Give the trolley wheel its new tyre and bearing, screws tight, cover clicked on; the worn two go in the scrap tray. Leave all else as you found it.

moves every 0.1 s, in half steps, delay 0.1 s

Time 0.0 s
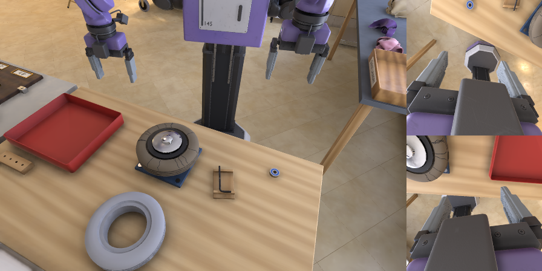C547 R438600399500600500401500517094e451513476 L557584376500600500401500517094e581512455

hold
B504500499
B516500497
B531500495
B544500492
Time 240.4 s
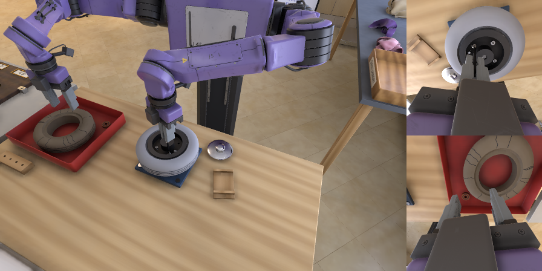C547 R394621391500600500402500522057e383571475 L477625362500600500435500576008e560559373

L494500501500548500500
L496500502500546500500e500518497
L496500502500546500500
L497502500500548500500
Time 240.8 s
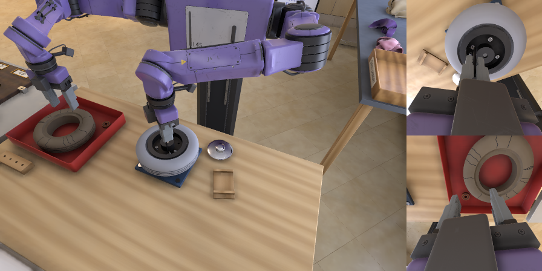C547 R394621391500600500402500522057e383571475 L477625362500600500457500590008e559562373

L497502500499546502500
L497502500499534502500
hold
hold
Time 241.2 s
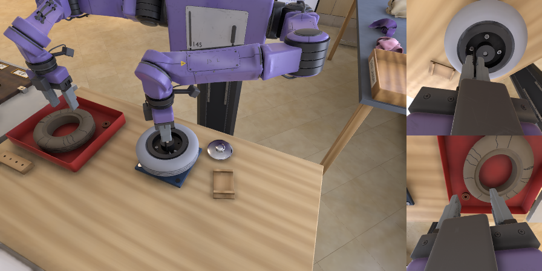C547 R394621391500600500402500522057e383571475 L476626362500600500480500598008e559564373

hold
hold
hold
L498504499e498512499
L498508499
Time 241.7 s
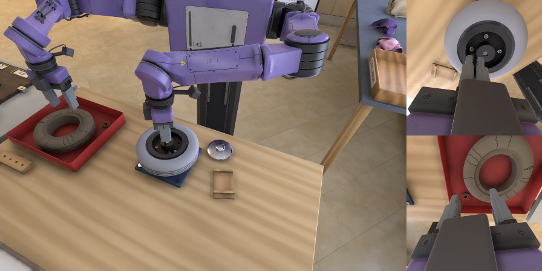C547 R394621391500600500402500522057e383571475 L476626362499600500484500599008e559564372

L498512499
L498512499
L501508498
L504504498
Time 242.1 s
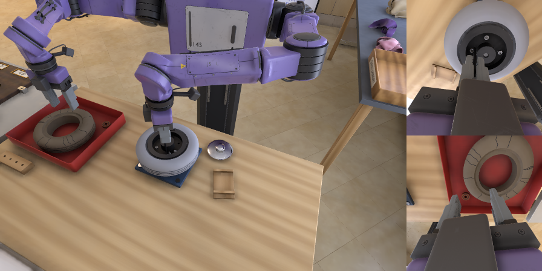C547 R394621391500600500402500522057e383571475 L476627362499600500484500599008e559566372

hold
L506500499
hold
L506498499
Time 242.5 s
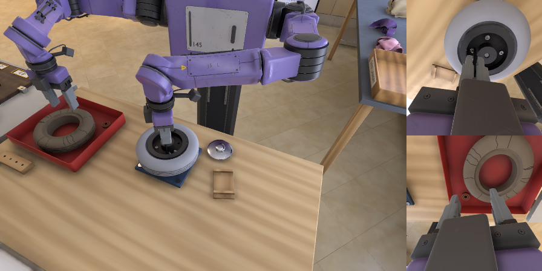C547 R394621391500600500402500522057e383571475 L476628362499600500483500599008e560567372

hold
L504498498
L504498498
L504498498
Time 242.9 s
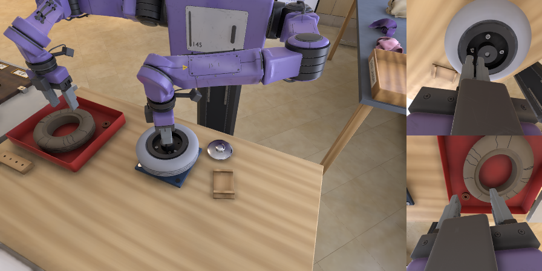C547 R394621391500600500402500522057e383571475 L477627362499600500484500599008e560566372

hold
L503498500
hold
hold
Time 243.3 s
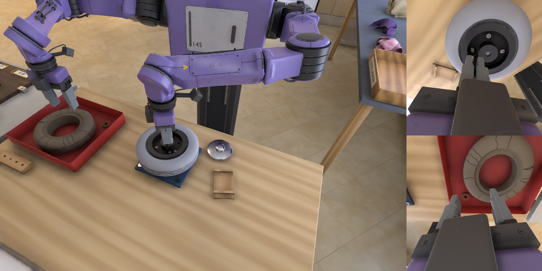C547 R394621391500600500402500522057e383571475 L477627361499600500484500599008e561566372

hold
hold
L503500500
hold
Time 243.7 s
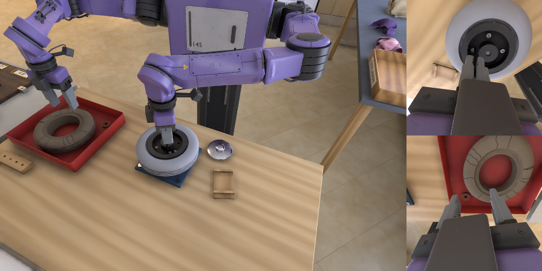C547 R394621391500600500402500522057e383571475 L477627361499600500483500599008e561566372

hold
L504500498
hold
hold
